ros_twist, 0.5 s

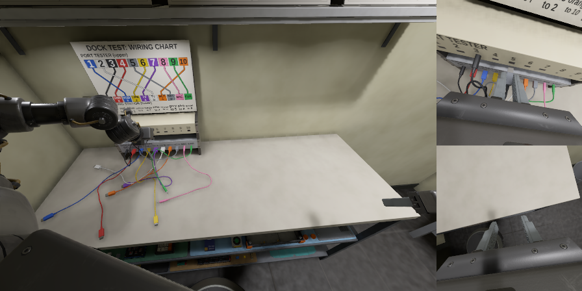R 473 -400 244, 41 14 -90, 34 -94 1, 50. L 561 493 194, 64 26 -72, 37 -93 0, 14. Base. Camera 129 24 655, 70 21 -69, 29 -96 0

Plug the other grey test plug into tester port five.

right_twist: {linear: {x: 0.000, y: 0.000, z: 0.000}, angular: {x: 0.00, y: 0.00, z: 0.00}}
right_gripper: {position: 0.050}
left_twist: {linear: {x: 0.035, y: 0.014, z: -0.001}, angular: {x: 0.00, y: -0.04, z: 0.00}}
left_gripper: {position: 0.008}
cmd_vel: {linear: {x: 0.000, y: 0.000}, angular: {z: 0.000}}
